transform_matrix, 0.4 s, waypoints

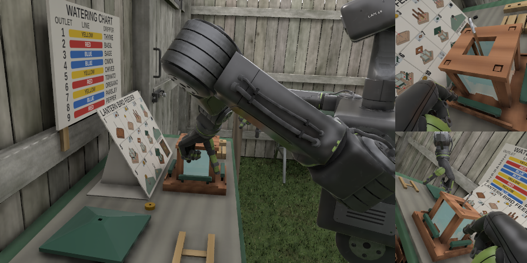R 406 -368 974, 7 47 -88, 35 81 47, 70, tips 15 -12 123, 15 102 125, 6 44 74, -10 40 66, -21 39 60. L 429 -2 948, -10 -19 -98, -93 36 3, 72, tips 15 12 123, 15 -105 124, 6 -44 74, -10 -40 66, -21 -39 59. Base. Camera 76 751 1271, 43 -87 -26, -89 -45 4
right matrix: -0.934 0.351 0.069 0.406 0.341 0.812 0.474 -0.368 0.110 0.466 -0.878 0.974; gripper: 0.070; thumb: 0.015 -0.012 0.123; index: 0.015 0.102 0.125; middle: 0.006 0.044 0.074; ring: -0.010 0.040 0.066; little: -0.021 0.039 0.060
left matrix: -0.342 -0.934 -0.100 0.429 -0.915 0.355 -0.189 -0.002 0.212 0.027 -0.977 0.948; gripper: 0.072; thumb: 0.015 0.012 0.123; index: 0.015 -0.105 0.124; middle: 0.006 -0.044 0.074; ring: -0.010 -0.040 0.066; little: -0.021 -0.039 0.059
base: 0.000 0.000 0.000

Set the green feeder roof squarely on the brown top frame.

right matrix: -0.930 0.361 0.069 0.406 0.350 0.812 0.468 -0.365 0.113 0.459 -0.881 0.989; gripper: 0.056; thumb: 0.015 0.002 0.125; index: 0.015 0.094 0.126; middle: 0.006 0.044 0.075; ring: -0.010 0.041 0.066
left matrix: -0.318 -0.943 -0.097 0.434 -0.924 0.331 -0.189 0.014 0.211 0.029 -0.977 0.947; gripper: 0.060; thumb: 0.015 -0.001 0.125; index: 0.015 -0.098 0.126; little: -0.022 -0.039 0.059
